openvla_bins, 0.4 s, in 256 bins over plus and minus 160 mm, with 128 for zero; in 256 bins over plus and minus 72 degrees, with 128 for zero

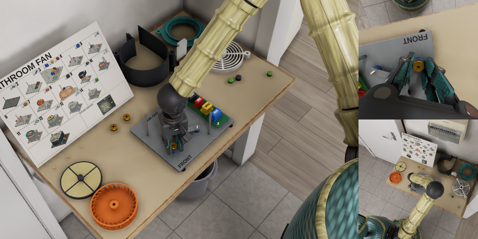R -19 79 1303, 0 60 80, -95 25 -19, 27. Base. Camera 2008, 0 -60 -80

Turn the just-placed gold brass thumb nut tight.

128 128 128 128 141 145 0 128 128 128
